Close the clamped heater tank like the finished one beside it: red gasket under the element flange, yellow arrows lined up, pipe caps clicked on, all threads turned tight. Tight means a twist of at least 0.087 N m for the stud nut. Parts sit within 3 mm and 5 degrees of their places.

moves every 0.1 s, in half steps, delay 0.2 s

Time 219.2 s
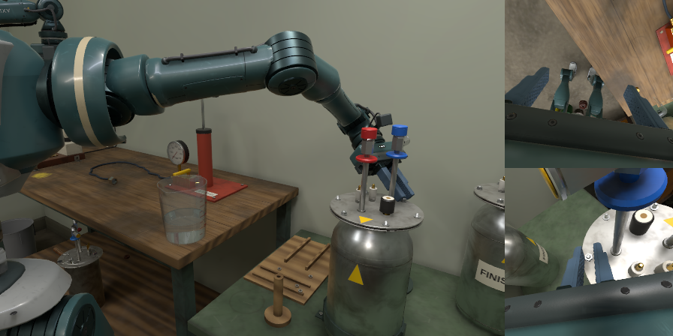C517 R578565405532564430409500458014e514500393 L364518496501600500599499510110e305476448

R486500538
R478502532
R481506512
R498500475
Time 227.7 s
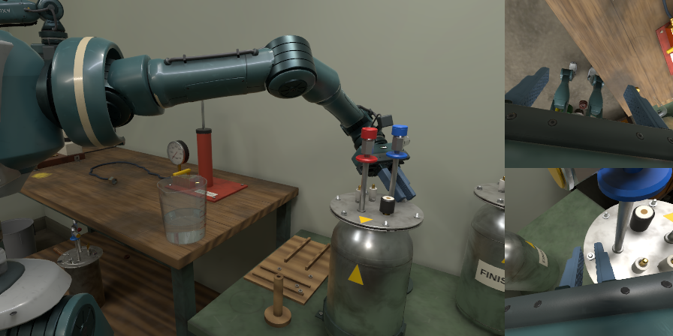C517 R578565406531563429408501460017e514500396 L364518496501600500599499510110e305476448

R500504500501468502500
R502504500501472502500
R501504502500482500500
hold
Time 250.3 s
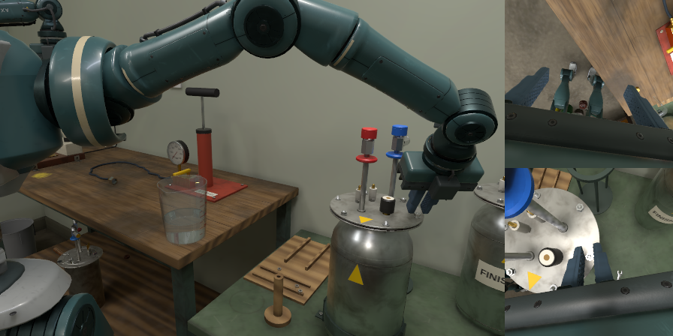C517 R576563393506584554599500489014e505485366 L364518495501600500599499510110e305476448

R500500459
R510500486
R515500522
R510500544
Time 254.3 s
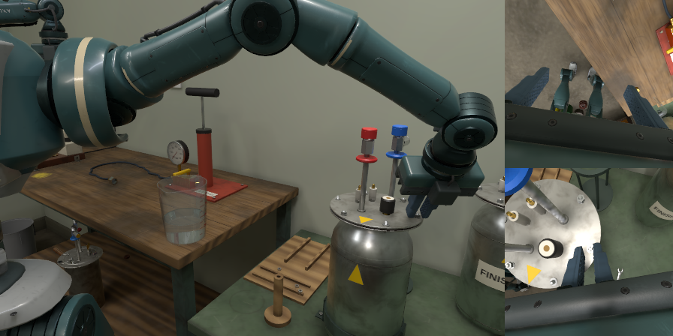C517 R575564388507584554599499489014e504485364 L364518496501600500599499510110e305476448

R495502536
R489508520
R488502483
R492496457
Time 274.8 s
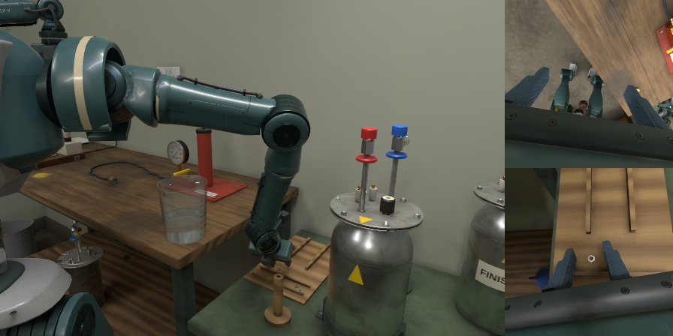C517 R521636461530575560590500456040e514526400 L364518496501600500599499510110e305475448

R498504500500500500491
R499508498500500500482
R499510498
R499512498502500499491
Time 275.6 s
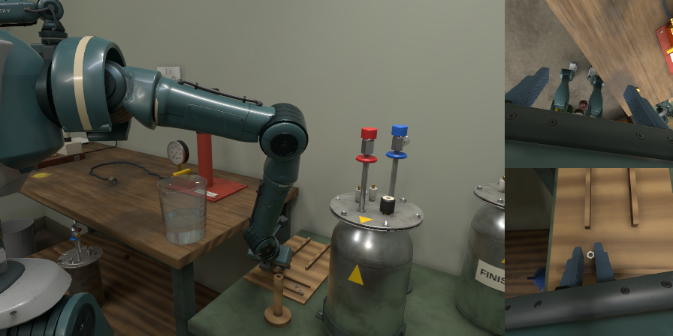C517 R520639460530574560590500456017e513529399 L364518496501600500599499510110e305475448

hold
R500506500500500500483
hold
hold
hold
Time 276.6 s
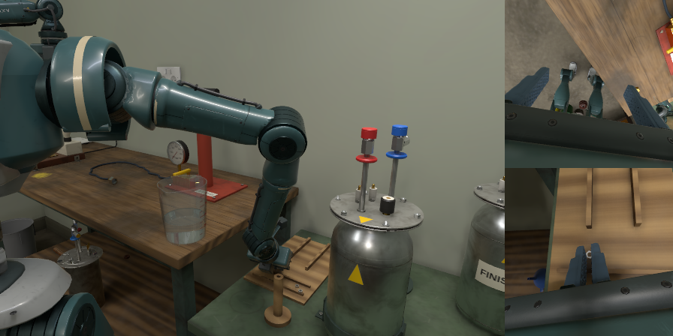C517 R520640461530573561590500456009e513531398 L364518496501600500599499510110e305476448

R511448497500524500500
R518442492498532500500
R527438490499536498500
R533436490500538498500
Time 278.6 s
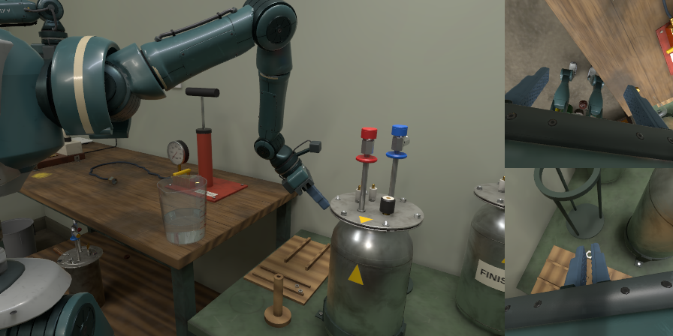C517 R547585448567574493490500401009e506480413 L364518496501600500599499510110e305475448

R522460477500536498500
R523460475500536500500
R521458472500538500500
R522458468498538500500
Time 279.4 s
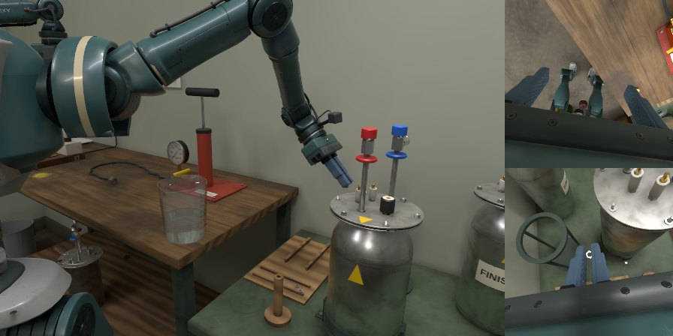C517 R557567437553574458438500421009e504475411 L364518496501600500599499510110e305475448

R520468443498536500500
R516484446498534500500
R511500455500532500500
R507510473500526500500
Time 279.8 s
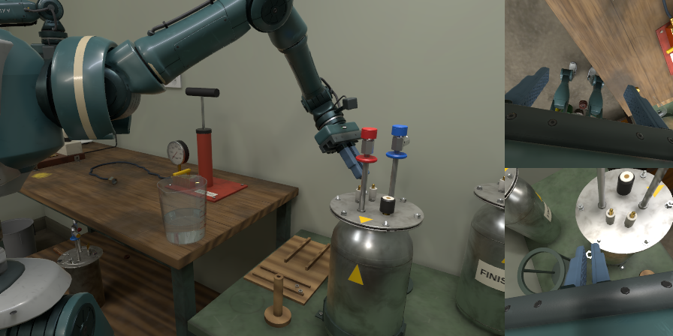C517 R562559426539574446419500442009e504473408 L364518496501600500599499510110e305475448

R501514488499518498500
R499512498
R500504500500502500500
hold
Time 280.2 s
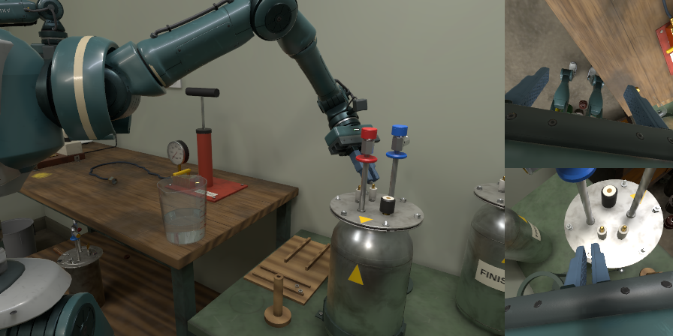C517 R564560419528574439409500459009e506477408 L364518496501600500599499510110e305475448

hold
R496508501
R493516502
R494520500
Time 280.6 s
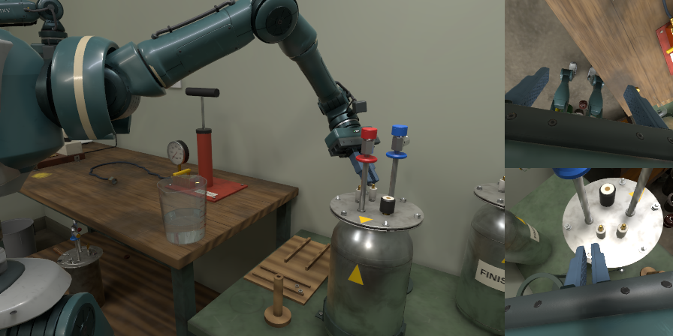C517 R563561419527574439408500460009e506478408 L364518496501600500599499510110e305475448

R496520501
hold
R498512501
hold
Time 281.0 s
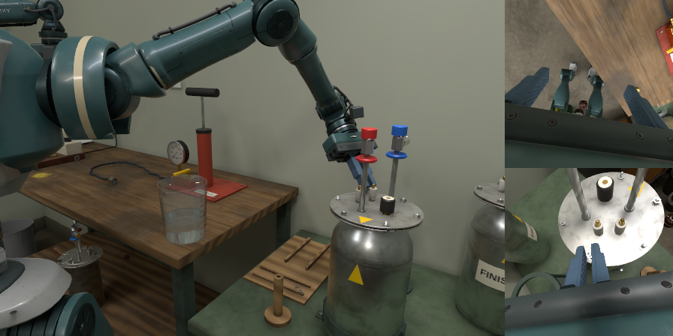C517 R562564419528574438409500460009e507479408 L364518496501600500599499510110e305475448

hold
R498504500
R498496500
R498490500
R500484500
Re495492505
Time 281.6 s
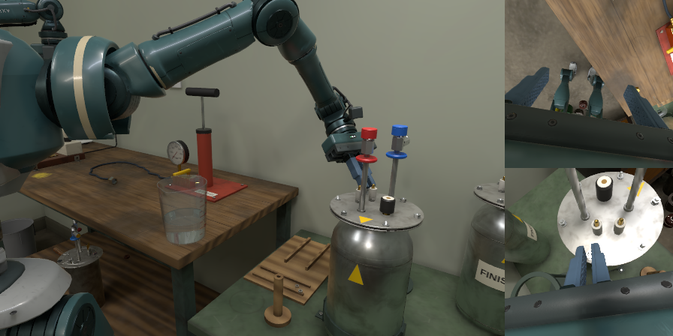C517 R562564419528574438409500459009e507479408 L364518496501600500599499510110e305476448

hold
hold
hold
R500504500
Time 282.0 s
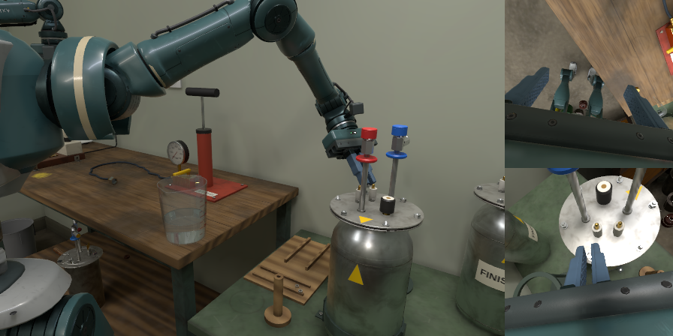C517 R562562419527574439409500460009e506477408 L364518496501600500599499510110e305476448

R500512502
R500516502
R500516500
hold
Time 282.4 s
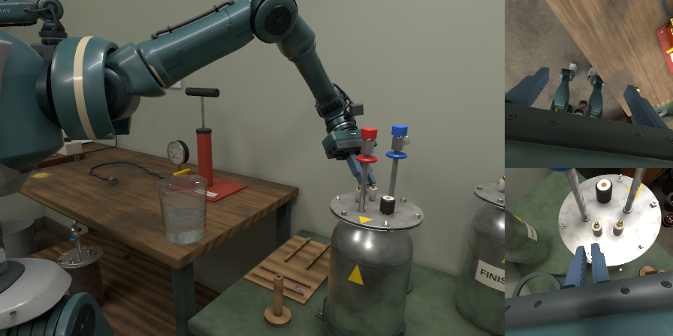C517 R562563419527574439409500460009e506478408 L364518496501600500599499510110e305475448

R502506500
hold
hold
R502506500502500500510
R502506500502500500505
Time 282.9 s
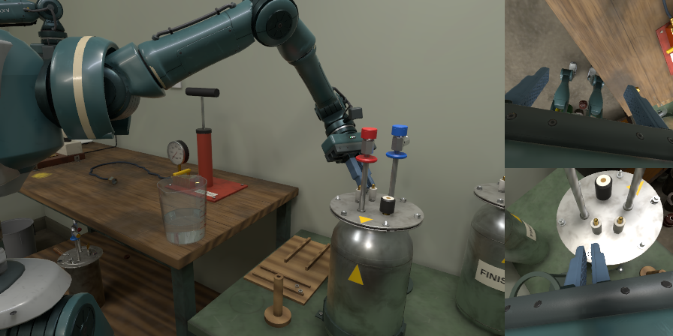C517 R562564419527574438408500460009e507479409 L364518496501600500599499510110e305475448

hold
hold
R500496492
R501496478500498500500
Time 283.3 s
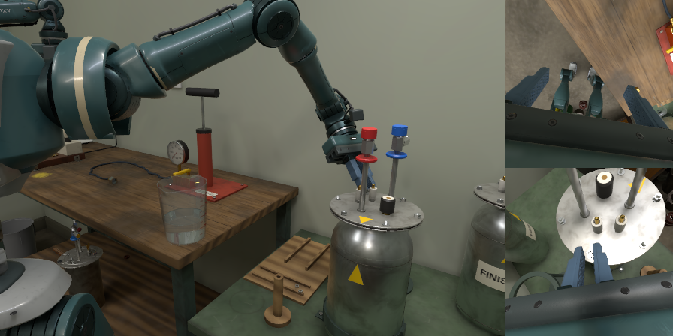C517 R562565419527574439408500460014e507480408 L364518496501600500599499510110e305476448

R505496479
R512496493
R508498516
R495502538
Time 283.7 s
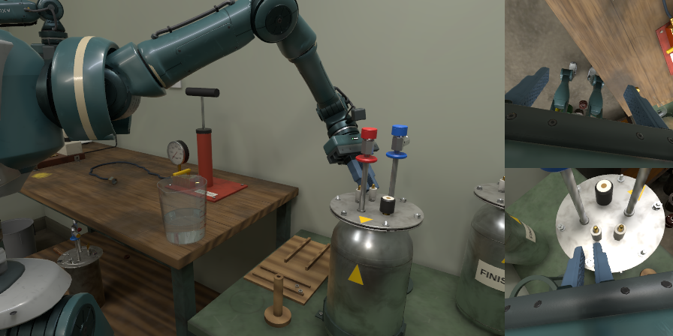C517 R563564416528574439409500459014e506478407 L364518496501600500599499510110e305476448

R483502537
R479506526
R490506489
R506502460
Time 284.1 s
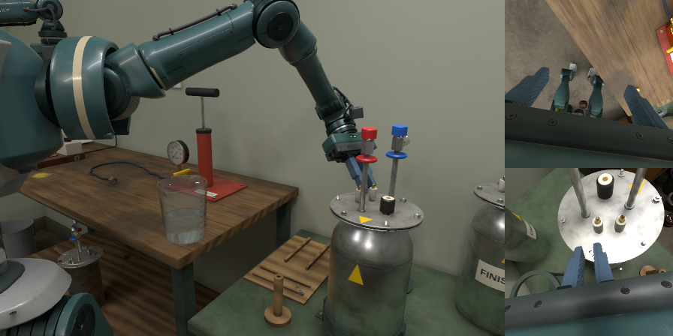C517 R562564421527574439409500459014e507480409 L364518495501600500599499510110e305475448

R517498463
R519504482
R509502513
R492500539e502512517
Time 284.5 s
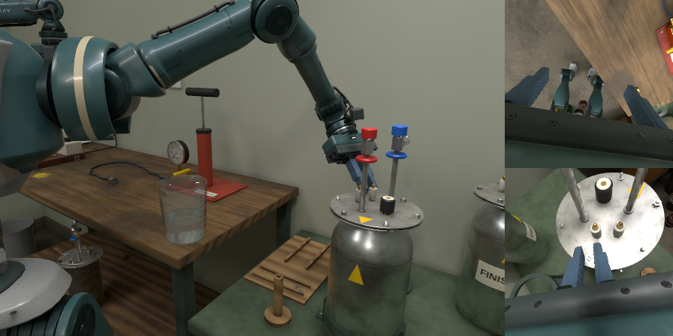C517 R562564417528574439409500459014e507478407 L364518496501600500599499510110e305476448

R482502541e498504518
R482504524
R490504491
R506500460
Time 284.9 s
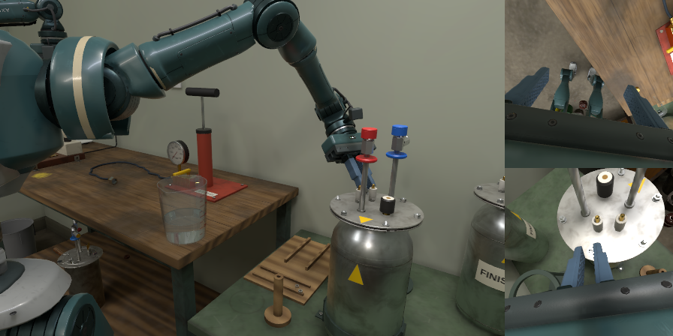C517 R562565421527574439409500459014e507480409 L364518495501600500599499510110e305476448

R518498461
R519504480
R510502509
R492500539
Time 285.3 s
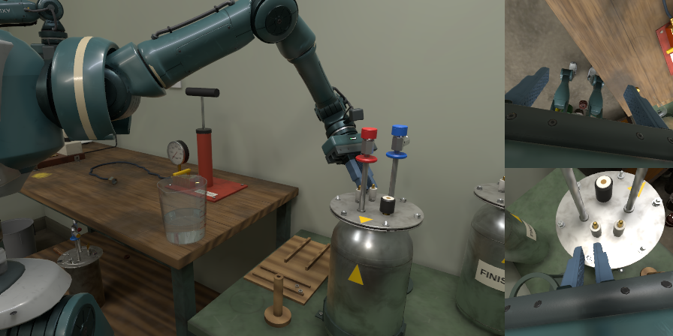C517 R562565417528574439409501459014e506478407 L364518496501600500599499510110e305476448

R481500543
R482500522
R490500489
R506500460
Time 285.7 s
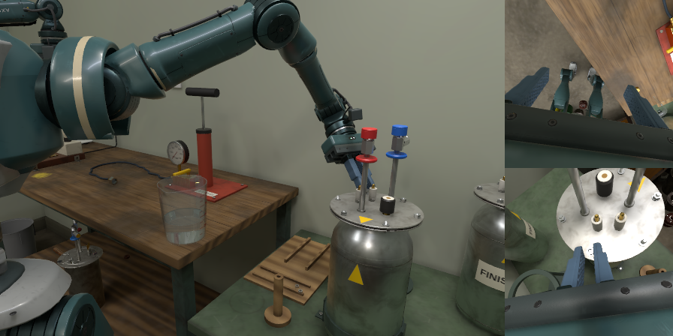C517 R562565422527574439409500459014e507481409 L364518496501600500599499510110e305476448

R520500462
R519506480
R510502511
R492498539
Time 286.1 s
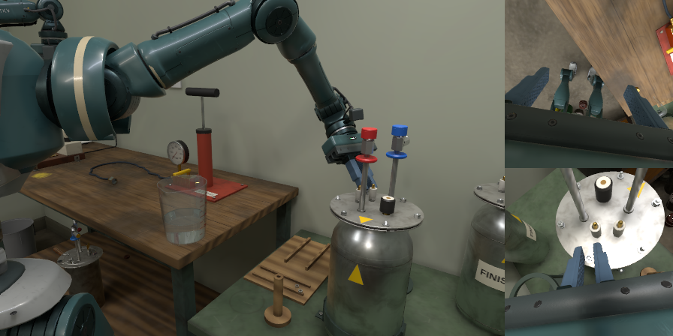C517 R562565417528574439409501459014e507478407 L364518496501600500599499510110e305476448

R481500543e498504516
R482502524
R490500489
R506500458
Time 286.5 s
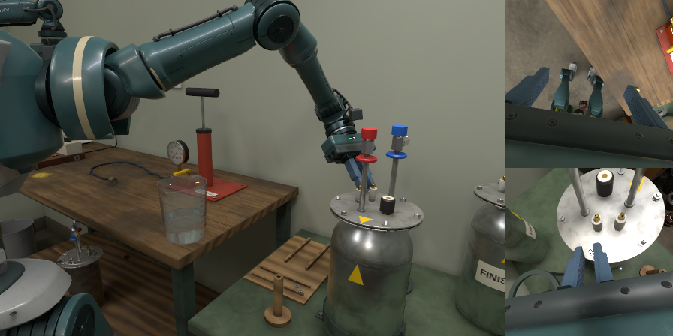C517 R562565421527574439409500459014e507481409 L364518495501600500599499510110e305476448

R520498462
R519504480
R509502513
R492500539
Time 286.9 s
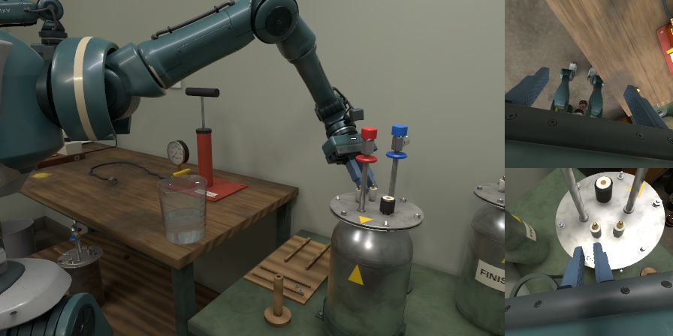C517 R563565417528574439409500459014e507478407 L364518496501600500599499510110e305476448

R482500541
R482502524
R490502489
R506500460
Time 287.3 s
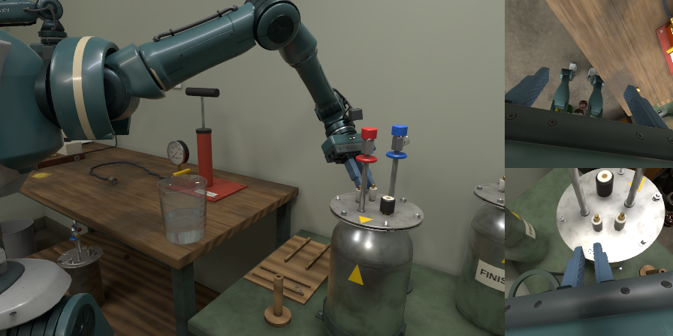C517 R562565421527574439409500459014e507481408 L364518495501600500599499510110e305476448

R520498462
R520504478
R515502498
hold
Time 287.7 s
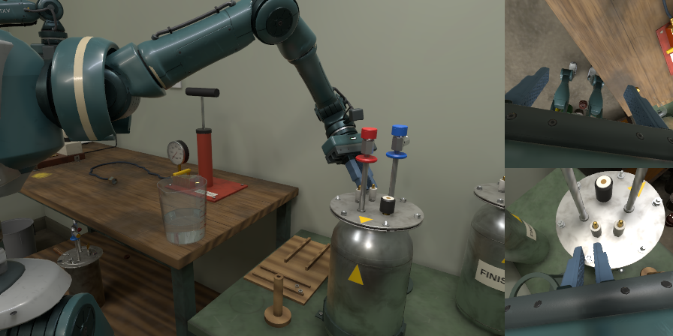C517 R563565417528574439409501459014e507479407 L364518496501600500599499510110e305476448

hold
hold
R492500525
R481500543e500506518
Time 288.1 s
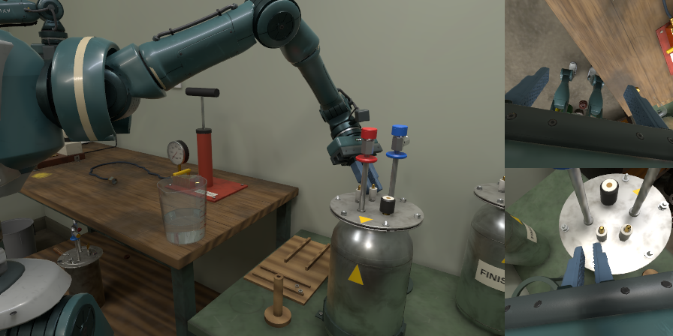C517 R564565417527574439409500459014e507480407 L364518496501600500599499510110e305476448

R476504537
R483502510
R498500475
R515498456502500500500
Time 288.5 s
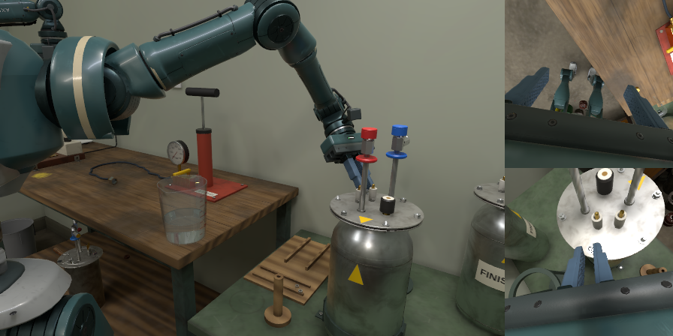C517 R561565422527574439409500459014e507480409 L364518496501600500599499510110e305475448

R520500468
R516504496
R502502525
R485500542
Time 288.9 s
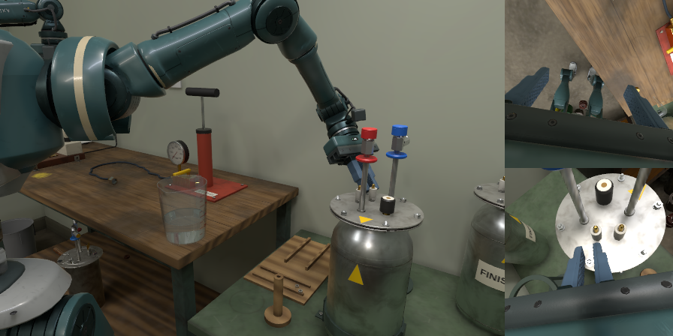C517 R563565416528575439409500459014e507478407 L364518496501600500599499510110e305476448

R479502536
R485502509
R499500473
R513498458
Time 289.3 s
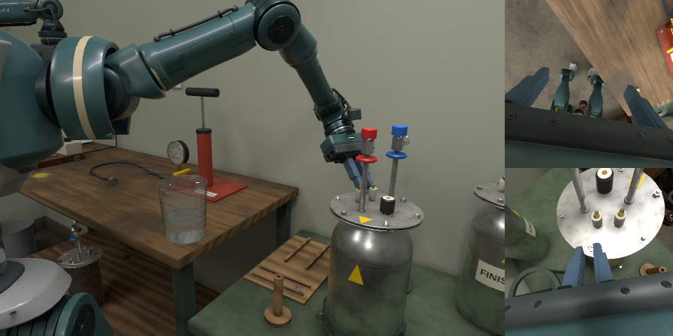C517 R561565422527574439409500459014e508481408 L364518496501600500599499510110e305475448

R520500470
R517504496
R502502525
R485500542e501510519
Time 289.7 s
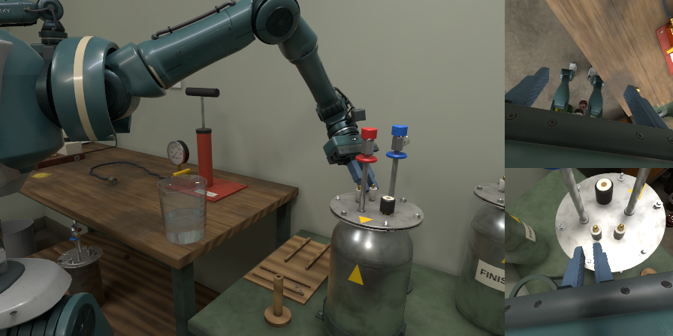C517 R563565416528575439409500459014e507479406 L364518496501600500599499510110e305476448

R479502536
R485502511
R498500475
R513498458
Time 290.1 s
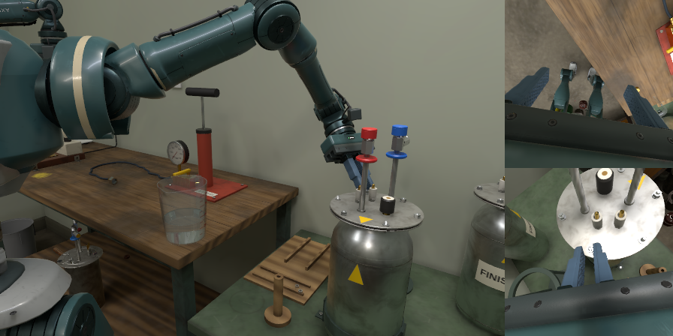C517 R561565422527574439409500459014e507481409 L364518496501600500599499510110e305475448

R520500470
R516502496
R501502527
R485500542
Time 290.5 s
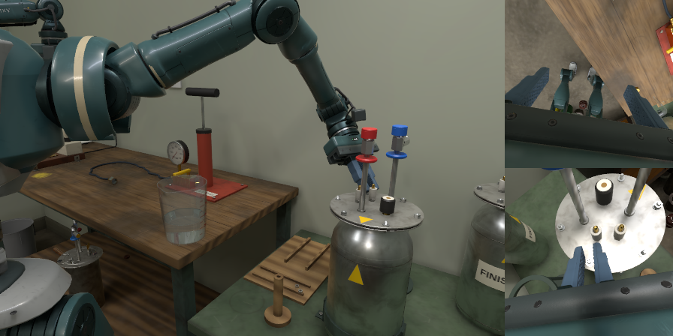C517 R563565416527575439409500459014e507479406 L364518496501600500599499510110e305475448

R479502534
R486502507
R498500475
R512498460
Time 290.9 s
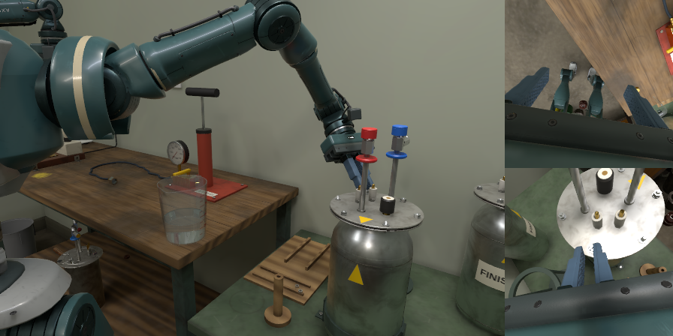C517 R561565422527574439409500459014e508481408 L364518496501600500599499510110e305475448

R519500472
R517504496
R502502525
R486500540
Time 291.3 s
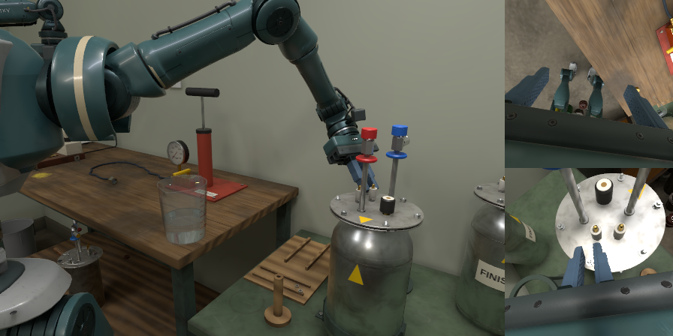C517 R563565416528575439409500459014e507479406 L364518496501600500599499510110e305475448

R477504533
R484502508e493488504
R498500475
R512498460
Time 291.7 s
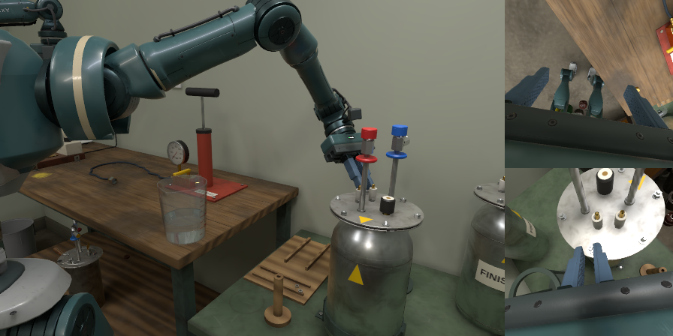C517 R561565422527574439409500459014e508481408 L364518496501600500599499510110e305475448

R519500472
R517506496
R504502524
R486500540
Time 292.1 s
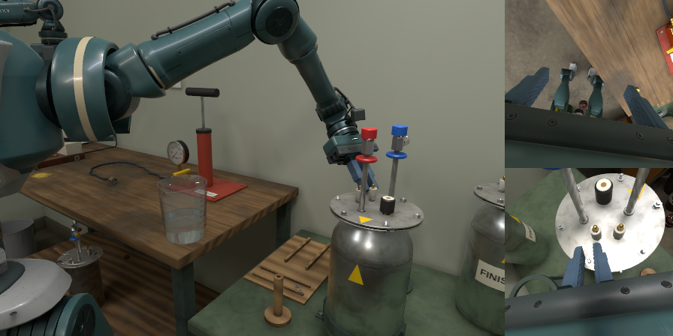C517 R563565417528575439409500459014e507479406 L364518496501600500599499510110e305476448

R477502533
R484502508
R498500477
R512498460
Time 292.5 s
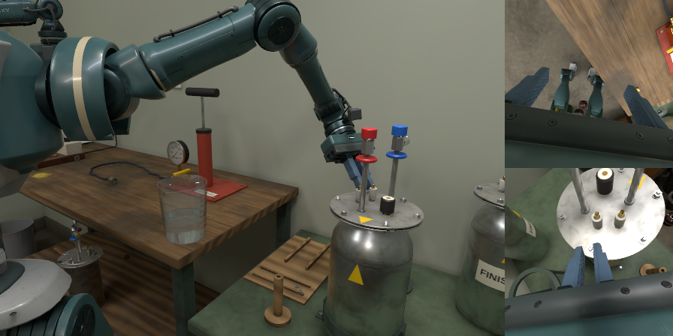C517 R561565422527574439409500459014e508481408 L364518496501600500599499510110e305476448

R510500467
R502506484
hold
hold
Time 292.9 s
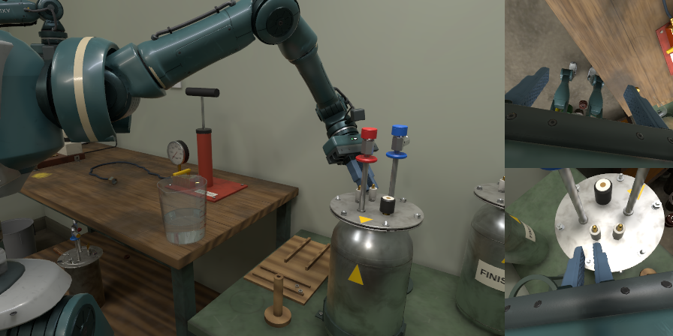C517 R562565416528575439409500459014e507478406 L364518496501600500599499510110e305476448

hold
hold
R509500504
R514500512
R503500528
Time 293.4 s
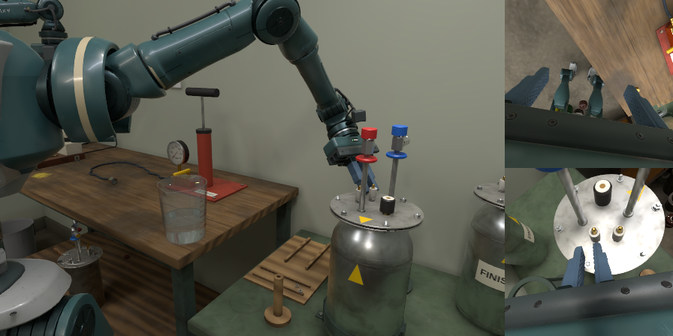C517 R562565416527575439409500459014e507478406 L364518496501600500599499510110e305476448

R488500538
R480502532e497498512
R484502506
R498500477
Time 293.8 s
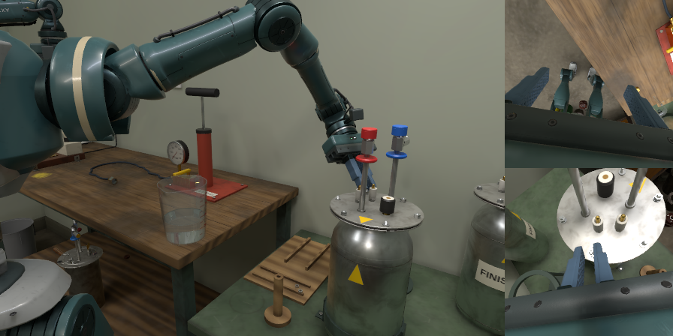C517 R562565421527575439409500459014e508481407 L364518495501600500599499510110e305476448

R512498460
R519500472
R516504496
R502500523
